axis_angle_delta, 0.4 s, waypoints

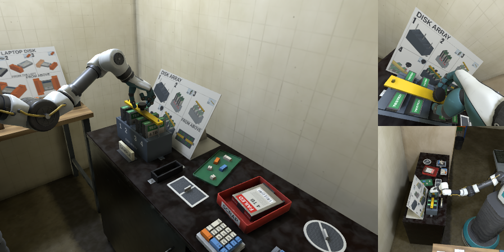R 643 -412 199, -1 0 -100, 74 -67 0, 41, tips 15 19 125, 23 75 125, 6 75 126, -10 40 66, -22 39 59. Base. Camera -210 -887 638, 84 26 -48, 32 -95 6

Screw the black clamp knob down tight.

position: 0.0 -0.2 0.0; rotation: 0.01 0.00 1.00 50.6; gripper: 4.1; thumb: 0.0 0.0 0.0; index: 0.1 0.0 0.0; middle: 0.0 0.0 0.0; ring: 0.0 0.0 0.0; little: 0.0 0.0 0.0
base: 0.0 0.0 0.0
